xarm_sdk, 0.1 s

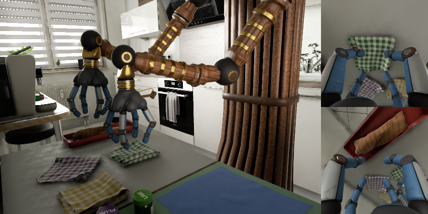R 721 -246 901, 14 0 -99, -9 100 -1, 84, tips 0 -52 179, 51 0 179, 0 52 179, -52 0 179. L 661 -32 826, 1 0 -100, -70 71 0, 84, tips 0 52 179, 52 0 179, 0 -52 178, -52 0 179. Base. Camera 1007 630 1100, -58 -79 -22, -80 60 -5
right.set_servo_cartesian([721.5, -245.5, 900.6, -179.2, 7.7, -174.8])
right.set_gripper_position(364)
right.move_thumb(0.0, -51.7, 178.7)
right.move_index(51.3, -0.4, 178.6)
right.move_middle(-0.2, 51.6, 178.9)
right.move_ring(-51.8, 0.0, 178.7)
left.set_servo_cartesian([661.4, -31.9, 826.3, -179.9, 0.3, -135.3])
left.set_gripper_position(365)
left.move_thumb(0.0, 51.6, 178.7)
left.move_index(51.8, 0.2, 178.6)
left.move_middle(0.0, -51.9, 178.4)
left.move_ring(-51.8, 0.1, 178.7)
base.move(0.0, 0.0, 0.0)

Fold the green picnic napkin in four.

right.set_servo_cartesian([721.4, -245.5, 900.6, -179.2, 7.7, -174.8])
right.move_thumb(0.0, -52.0, 178.7)
right.move_index(51.7, -0.4, 178.7)
right.move_middle(-0.2, 52.1, 178.7)
right.move_ring(-52.5, 0.0, 178.7)
left.set_servo_cartesian([655.4, -32.3, 808.6, -180.1, 0.2, -135.3])
left.move_thumb(0.0, 52.2, 178.7)
left.move_index(51.9, 0.2, 178.5)
left.move_middle(0.0, -52.0, 178.3)
left.move_ring(-52.0, 0.1, 178.6)
base.move(-0.1, 0.0, 0.0)
